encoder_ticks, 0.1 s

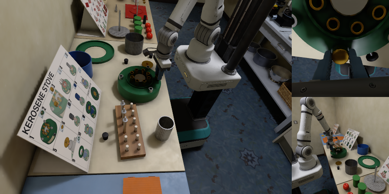R joints -29 14 136 0 30 -156, 369 168 98, 0 0 -100, 8 -100 0, 29. Torso joints 474. Base. Camera 683 846 722, -25 -63 -73, -96 23 13
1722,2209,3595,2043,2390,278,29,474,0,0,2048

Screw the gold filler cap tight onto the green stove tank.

1722,2220,3597,2043,2376,278,0,474,0,0,2048
